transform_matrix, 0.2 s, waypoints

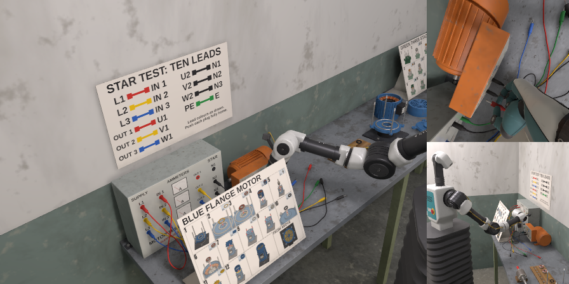R 649 -208 98, 69 53 -50, -27 -46 -85, 0, tips 18 36 106, 19 55 108, 7 45 62, -11 43 55, -22 42 51. Base. Camera 342 872 1004, 32 -79 -52, -94 -32 -9
matrix: 0.676 -0.266 0.687 0.649 -0.716 -0.457 0.528 -0.208 0.174 -0.849 -0.499 0.098; gripper: 0.000; thumb: 0.018 0.036 0.106; index: 0.019 0.055 0.108; middle: 0.007 0.045 0.062; ring: -0.011 0.043 0.055; little: -0.022 0.042 0.051
base: 0.000 0.000 0.000

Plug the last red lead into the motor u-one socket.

matrix: 0.674 -0.268 0.688 0.652 -0.717 -0.458 0.525 -0.207 0.175 -0.848 -0.501 0.099; thumb: 0.019 0.043 0.102; index: 0.021 0.046 0.102; middle: 0.007 0.045 0.063; little: -0.022 0.042 0.050
